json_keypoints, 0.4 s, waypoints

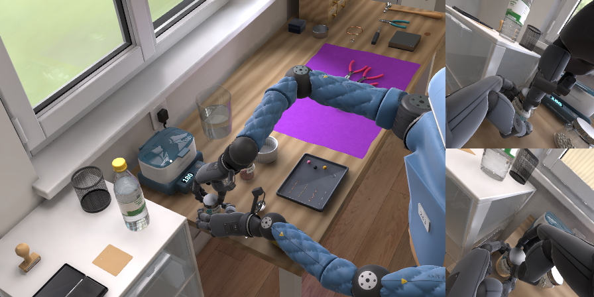R 668 -313 823, 0 0 -100, 82 -58 0, 33, tips 17 22 123, 26 73 124, 6 70 124, -14 43 56. L 669 -308 777, 15 -88 -44, -99 -17 1, 50, tips 17 -12 124, 26 -78 125, 6 -79 124, -13 -40 67. Camera 735 634 1847, -9 -74 -66, -97 21 -10
{"right": {"points": [667.5, -313.6, 943.1, 646.2, -297.9, 823.0, 689.6, -328.5, 823.1], "thumb": [16.6, 21.8, 123.1], "index": [25.9, 73.1, 124.4], "middle": [5.6, 69.7, 123.6], "ring": [-13.6, 42.8, 56.4]}, "left": {"points": [651.1, -201.9, 830.4, 635.0, -314.0, 777.6, 703.6, -302.1, 777.2], "thumb": [16.8, -12.4, 123.7], "index": [26.3, -77.6, 125.1], "middle": [5.6, -79.5, 124.3], "ring": [-13.1, -40.2, 66.7]}}

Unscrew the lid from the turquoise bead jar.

{"right": {"points": [667.6, -312.9, 942.0, 651.2, -301.1, 822.1, 683.5, -323.5, 821.9], "thumb": [24.8, 72.5, 97.1], "index": [23.9, 43.2, 114.4], "middle": [5.6, 44.9, 112.6], "ring": [-13.5, 42.9, 56.4]}, "left": {"points": [650.5, -202.2, 830.7, 645.2, -312.8, 778.3, 693.5, -304.3, 778.5], "thumb": [23.7, -69.6, 99.6], "index": [24.3, -47.1, 116.0], "middle": [5.6, -49.2, 113.6], "ring": [-13.1, -40.2, 62.5]}}
